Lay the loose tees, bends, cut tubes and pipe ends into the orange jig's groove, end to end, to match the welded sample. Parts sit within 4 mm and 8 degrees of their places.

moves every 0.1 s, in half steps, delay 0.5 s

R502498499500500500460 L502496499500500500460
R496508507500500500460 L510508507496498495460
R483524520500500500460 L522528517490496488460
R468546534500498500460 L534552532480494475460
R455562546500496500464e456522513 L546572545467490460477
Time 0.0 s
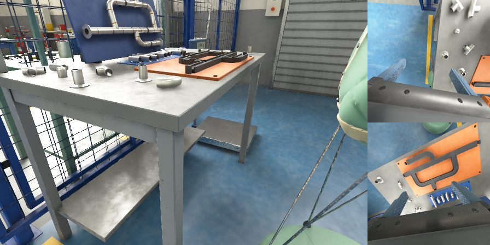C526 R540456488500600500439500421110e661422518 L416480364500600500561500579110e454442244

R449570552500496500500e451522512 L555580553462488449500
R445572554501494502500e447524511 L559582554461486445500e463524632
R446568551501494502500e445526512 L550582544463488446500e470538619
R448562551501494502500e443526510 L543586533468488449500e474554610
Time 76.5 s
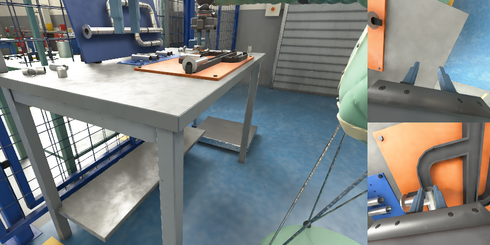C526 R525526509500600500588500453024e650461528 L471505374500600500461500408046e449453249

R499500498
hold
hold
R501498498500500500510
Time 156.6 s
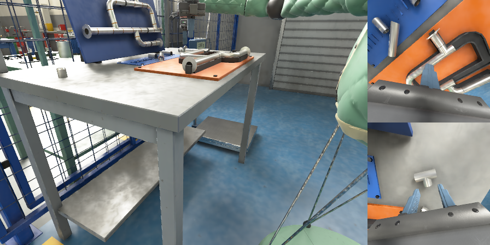C526 R505525582501600500510500600046e619476525 L510512493499600500598501520000e468440374

L409508502500508500500e491530498
L419528501501508502500e492540502
L431548499501508502500e494550508
L458554498e498550513
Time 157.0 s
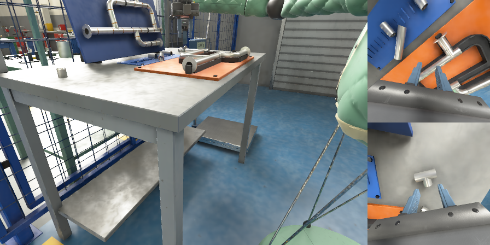C526 R505525582501600500510500600046e619476525 L499512493500600500598500517034e465443370

L481544499e502540514
L495524497502502499500
L499506496
hold
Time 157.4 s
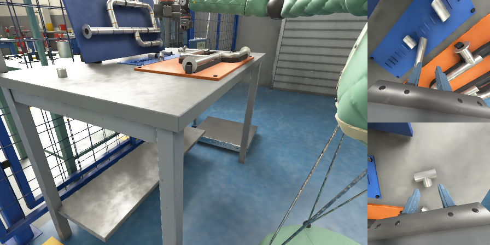C526 R505525582501600500510500600046e619476525 L481517493500600500599500511034e462448368

L501496498
L501498498
L501510498
L499524498
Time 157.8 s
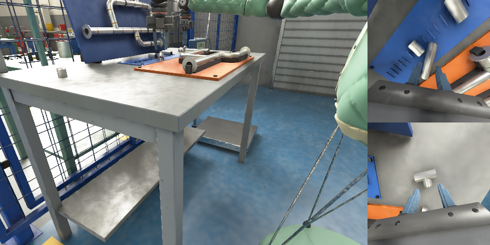C526 R505525582501600500510500600046e619476525 L477525493501600500600499509034e461452367

L499532498
L501532498
L501526498
L501512498
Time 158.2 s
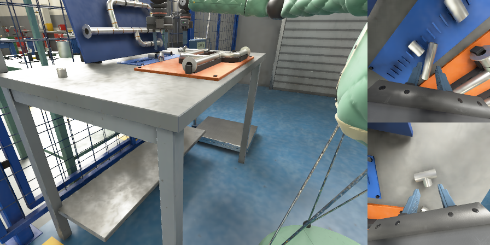C526 R505525582501600500510500600046e619476525 L477526493501600500600499509034e461452367

L501504498
hold
hold
L499496498501500502466
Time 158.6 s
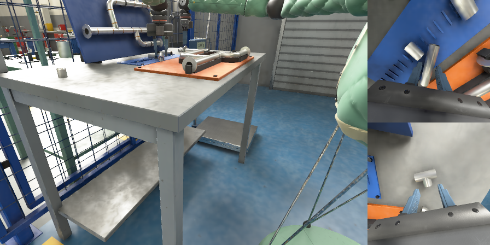C526 R505525582501600500510500600046e619476525 L477533493501600500600499509034e460457368

Le511504518
hold
hold
hold
hold
